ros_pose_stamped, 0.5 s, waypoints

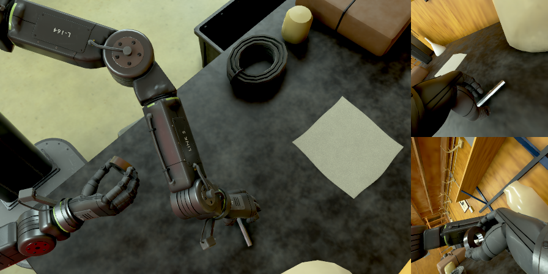R 457 230 207, -26 97 0, 88 23 42, 45, tips 13 8 105, 17 65 105, 3 66 105, -10 60 102, -23 61 91. L 664 363 16, 7 -4 -100, -50 -86 0, 29, tips 13 -19 104, 18 -60 105, 3 -62 105, -10 -64 102, -23 -65 92. Camera 748 170 919, -29 28 -91, 70 72 0
right_pose: {position: {x: 0.4569, y: 0.2304, z: 0.2073}, orientation: {x: -0.299, y: -0.641, z: -0.542, w: 0.454}}
right_gripper: {position: 0.0446}
right_thumb: {thumb_x: 0.0134, thumb_y: 0.0081, thumb_z: 0.1047}
right_index: {index_x: 0.0174, index_y: 0.0649, index_z: 0.1052}
right_middle: {middle_x: 0.0031, middle_y: 0.0656, middle_z: 0.1054}
right_ring: {ring_x: -0.0104, ring_y: 0.0596, ring_z: 0.1020}
right_little: {little_x: -0.0231, little_y: 0.0605, little_z: 0.0914}
left_pose: {position: {x: 0.6638, y: 0.3631, z: 0.0162}, orientation: {x: 0.965, y: -0.260, z: 0.040, w: 0.012}}
left_gripper: {position: 0.0295}
left_thumb: {thumb_x: 0.0130, thumb_y: -0.0189, thumb_z: 0.1040}
left_index: {index_x: 0.0176, index_y: -0.0602, index_z: 0.1047}
left_middle: {middle_x: 0.0031, middle_y: -0.0616, middle_z: 0.1049}
left_ring: {ring_x: -0.0104, ring_y: -0.0638, ring_z: 0.1021}
left_little: {little_x: -0.0230, little_y: -0.0648, little_z: 0.0921}

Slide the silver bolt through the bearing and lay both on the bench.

right_pose: {position: {x: 0.4568, y: 0.2307, z: 0.2073}, orientation: {x: -0.305, y: -0.642, z: -0.538, w: 0.453}}
right_gripper: {position: 0.0296}
right_thumb: {thumb_x: 0.0135, thumb_y: 0.0350, thumb_z: 0.0992}
right_index: {index_x: 0.0164, index_y: 0.0529, index_z: 0.1033}
right_middle: {middle_x: 0.0035, middle_y: 0.0553, middle_z: 0.1025}
right_ring: {ring_x: -0.0093, ring_y: 0.0576, ring_z: 0.1020}
right_little: {little_x: -0.0230, little_y: 0.0604, little_z: 0.0914}
left_pose: {position: {x: 0.6638, y: 0.3629, z: 0.0153}, orientation: {x: 0.965, y: -0.260, z: 0.041, w: 0.014}}
left_gripper: {position: 0.0327}
left_thumb: {thumb_x: 0.0128, thumb_y: -0.0183, thumb_z: 0.1047}
left_index: {index_x: 0.0176, index_y: -0.0605, index_z: 0.1049}
left_middle: {middle_x: 0.0031, middle_y: -0.0605, middle_z: 0.1050}
left_ring: {ring_x: -0.0104, ring_y: -0.0612, ring_z: 0.1021}
left_little: {little_x: -0.0230, little_y: -0.0633, little_z: 0.0921}
